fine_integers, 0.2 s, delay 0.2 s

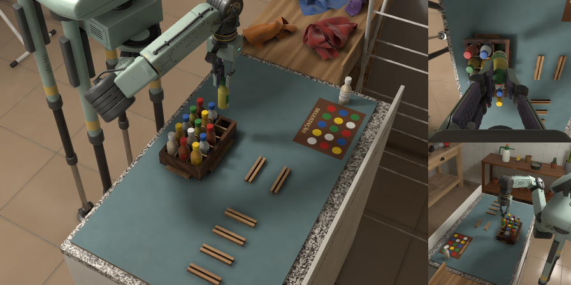R 495 71 239, 0 0 -100, 97 25 0, 18. Base. Camera 1285 -794 1273, -46 48 -74, 73 69 0
49545,7062,23887,-19239,-24799,18,1763,0,0,0

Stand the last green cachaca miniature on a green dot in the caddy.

49637,7122,19857,-19240,-24795,8,0,1,8,-4
